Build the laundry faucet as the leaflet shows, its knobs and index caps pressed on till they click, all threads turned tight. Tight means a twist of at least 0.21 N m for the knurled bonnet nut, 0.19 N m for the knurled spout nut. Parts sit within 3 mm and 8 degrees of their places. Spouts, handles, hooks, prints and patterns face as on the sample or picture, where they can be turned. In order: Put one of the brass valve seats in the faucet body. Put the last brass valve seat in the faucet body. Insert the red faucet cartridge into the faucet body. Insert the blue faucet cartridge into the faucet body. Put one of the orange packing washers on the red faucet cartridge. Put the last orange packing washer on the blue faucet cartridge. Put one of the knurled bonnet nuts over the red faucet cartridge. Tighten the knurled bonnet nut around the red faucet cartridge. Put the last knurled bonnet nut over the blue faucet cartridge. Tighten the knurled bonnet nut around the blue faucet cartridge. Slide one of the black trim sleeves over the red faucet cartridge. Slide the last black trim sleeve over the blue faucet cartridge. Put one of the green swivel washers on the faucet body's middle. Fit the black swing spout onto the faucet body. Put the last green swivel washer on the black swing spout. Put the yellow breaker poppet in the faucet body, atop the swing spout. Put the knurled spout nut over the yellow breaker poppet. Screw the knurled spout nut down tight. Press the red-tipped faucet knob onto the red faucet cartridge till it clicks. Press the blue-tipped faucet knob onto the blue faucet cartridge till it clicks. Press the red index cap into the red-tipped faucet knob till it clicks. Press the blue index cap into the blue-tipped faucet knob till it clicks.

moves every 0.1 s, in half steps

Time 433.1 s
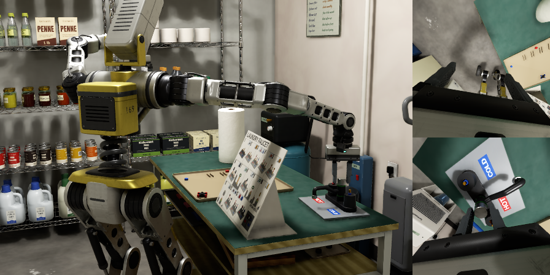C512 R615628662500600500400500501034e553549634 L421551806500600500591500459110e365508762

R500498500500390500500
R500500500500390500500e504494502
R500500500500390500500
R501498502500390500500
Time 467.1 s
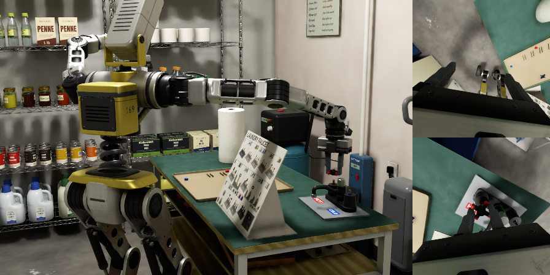C512 R612625677500600500583500445031e555547641 L421551807500600500591500459110e366508762

R500506500
R500504500
hold
hold
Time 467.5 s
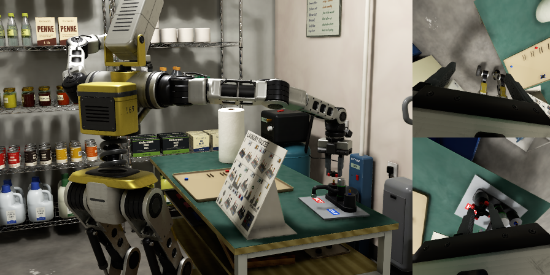C512 R613626677500600500583500445031e555547641 L421551806500600500591500459110e366508762

hold
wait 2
R499510498
R499520498
R500524500e500500512
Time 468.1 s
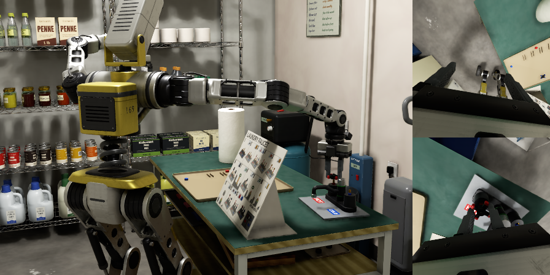C512 R612629677500600500583500444031e555548641 L421551806500600500591500459110e366508762

R500522500
R500516500
R500512500
R500506500
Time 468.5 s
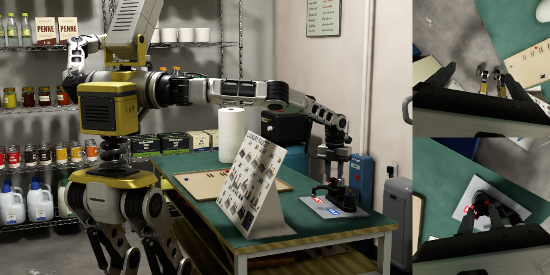C512 R612631677500600500583500445031e555548644 L421551806500600500591500459110e366508762

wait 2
R500508500
R500514500
R500520500
R500526500
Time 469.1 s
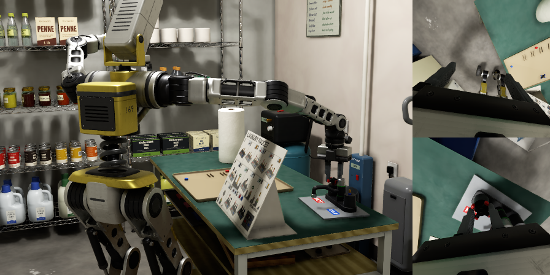C512 R612632677500600500583500444031e555549644 L421551806500600500591500459110e365508762

R500530500
R500532500
R500534500
R500532500
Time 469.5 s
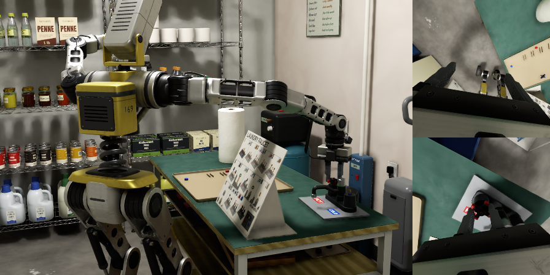C512 R612632677500600500583500444031e555549645 L420551806501600500591500459110e365508762

R500524500
R500516500
R500510500
R500502500
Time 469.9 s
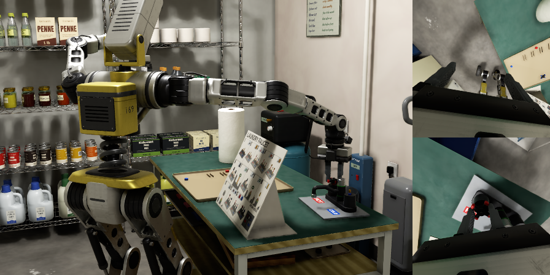C512 R612632677500600500583500444031e555549644 L421551806500600500591500459110e365508762

R500500500
R500496500
hold
hold
hold
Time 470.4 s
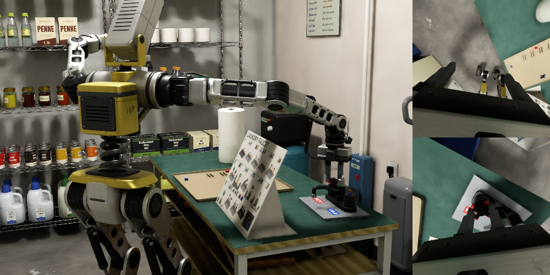C512 R612632677500600500583500444031e555548643 L421551806500600500591500459110e366508762

R500496500500500500512
hold
hold
hold
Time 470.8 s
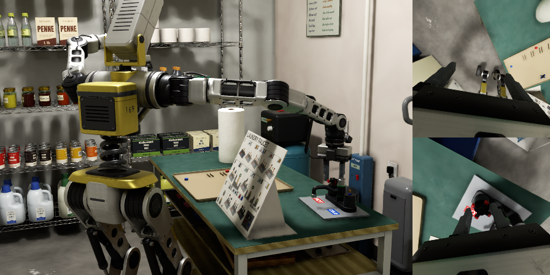C512 R612631677500600501583500444043e555548643 L421551806500600500591500459110e365508762

R500494500
R500480500
R490466503500496500500
R477458512500492500500
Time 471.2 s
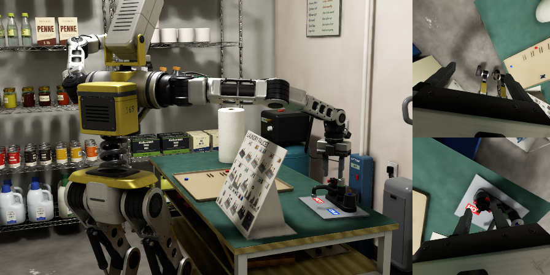C512 R611626677500600500584500446043e555546641 L421551806500600500591500459110e366508762

R457462526500488500500
R432472539498482501500
R415484549498476501500
R410494552501472502500
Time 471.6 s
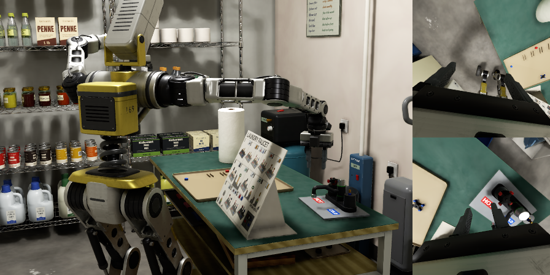C512 R596620686500600500591500460043e553544632 L421551806500600500591500459110e366508762

R408504553501472502500
R408510553500472500500
R408514553500472500500
R408516553501472502500
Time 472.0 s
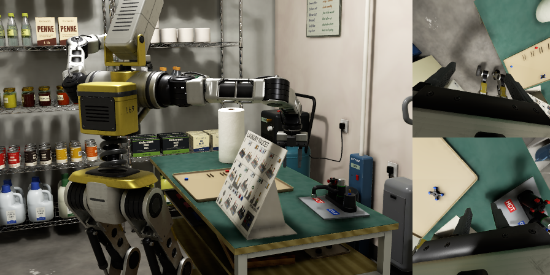C512 R575622697501600500598499480043e553544632 L421551806500600500591500459110e366508762

R410522552501472502500e508494533 Le499500498
R412526551501472502500
R414530550500472500500
R414538548498472501500
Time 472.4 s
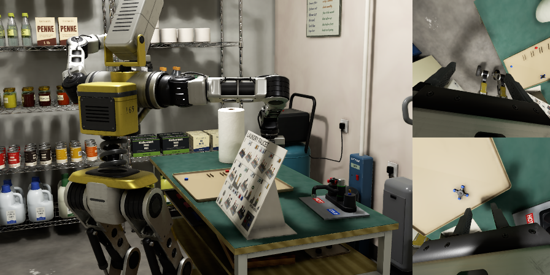C512 R556629708501600500600499502043e555543641 L421551806500600500591500459110e366508762

R426544543499476503500
R441550534501480502500
R461546521502486499500
R483538510502492499500
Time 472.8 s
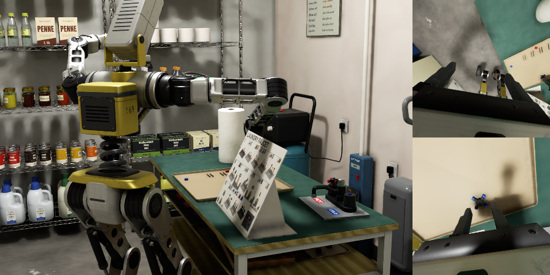C512 R544639715501600500599499515043e555546653 L421551807500600500591500459110e366508762

R495526503
R498514501
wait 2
R502500499
hold
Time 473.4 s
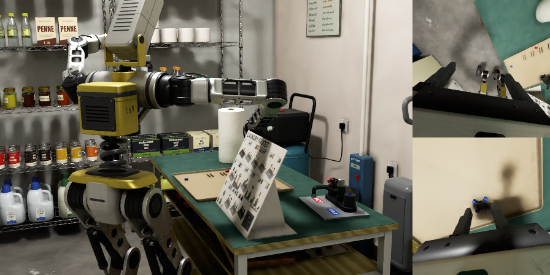C512 R544641715500600500599500516043e555548655 L421551806500600500591500459110e366508762

hold
hold
R500508500
R499518498e499502510
R499524498e499502517
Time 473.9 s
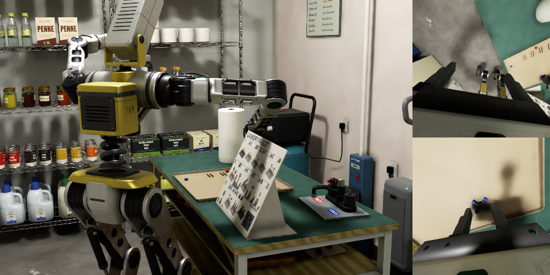C512 R544643715500600500599500516043e555548655 L421551806500600500591500459110e365508762

R500526500e499506510
R500522500
R500518500
hold
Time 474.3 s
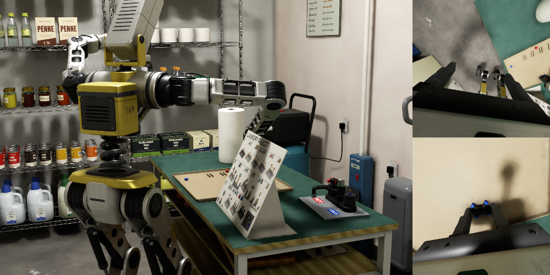C512 R544648715500600500599500516043e554550658 L421551806500600500591500459110e366508762

hold
R500500500
R500500500500500500460
R500500500500500500460
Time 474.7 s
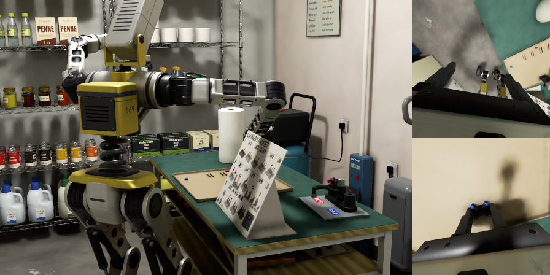C512 R544649715500600500599500516031e554550658 L421551806500600500591500459110e366508762

R500500500500500500462
hold
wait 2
R500486500
R502470499
